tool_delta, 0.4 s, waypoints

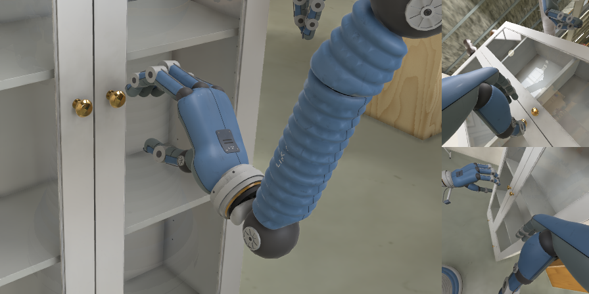R 297 438 1419, 21 98 0, -98 21 1, 154, tips 26 -17 196, 37 167 198, 7 168 200, -22 168 194. L -71 544 1135, -72 28 64, 4 93 -35, 70, tips 27 -27 198, 37 -122 200, 7 -123 199, -22 -124 194. Camera 1618, 3 46 89, 100 -7 0

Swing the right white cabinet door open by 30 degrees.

R499500501500500500500t500500500 L531495562525505515499t500499500i500500500m500500500r500500500
